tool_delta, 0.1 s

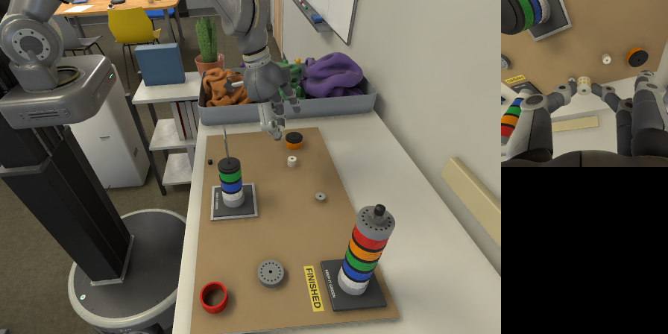R 52 421 624, 26 96 -6, 30 -2 95, 20, tips 0 -24 175, 30 101 174, 0 20 178, -30 95 176. Base. Camera 626, -3 67 75, 100 5 0

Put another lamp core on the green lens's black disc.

R515472460500501501486t500512495i500506495m500480492r500500500 B500500500
